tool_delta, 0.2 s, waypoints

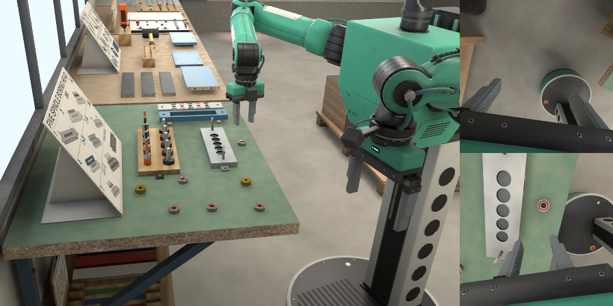R 64 563 1336, 0 100 0, 87 0 49, 43. L 259 417 648, 0 100 0, -42 0 91, 110. Base. Camera 675, 2 46 89, 100 -4 0

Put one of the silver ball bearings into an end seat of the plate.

R521512521500500518500 L500500500500500500500 B500500500
